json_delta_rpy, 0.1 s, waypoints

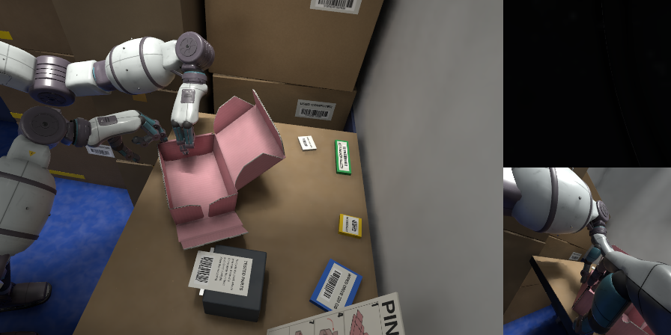R 674 103 814, 43 13 -90, 86 26 44, 48, tips 22 10 154, 21 101 155, 8 54 93. L 774 108 801, -3 -14 -99, 18 97 -14, 14, tips 23 -29 154, 24 -73 155, 9 -55 93. Base. Camera 808 -545 1415, 16 66 -74, 98 -18 5

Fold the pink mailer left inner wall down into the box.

{"right": {"position": {"x": 1.1, "y": -2.6, "z": -15.8}, "rotation": {"roll": -0.8, "pitch": 2.9, "yaw": -0.6}, "grip": 0.28, "thumb": {"thumb_x": -0.2, "thumb_y": -0.1, "thumb_z": 0.0}, "index": {"index_x": 2.0, "index_y": -10.8, "index_z": 0.0}, "middle": {"middle_x": 0.2, "middle_y": 0.0, "middle_z": 0.4}}, "left": {"position": {"x": 1.5, "y": -2.4, "z": -2.3}, "rotation": {"roll": -0.3, "pitch": 0.2, "yaw": -0.6}, "grip": 0.00, "thumb": {"thumb_x": -1.8, "thumb_y": -4.3, "thumb_z": -0.9}, "index": {"index_x": 1.4, "index_y": 7.8, "index_z": 0.1}, "middle": {"middle_x": 0.0, "middle_y": 0.5, "middle_z": -0.3}}, "base": {"forward": 0.0, "left": -0.1, "turn_left": -0.1}}
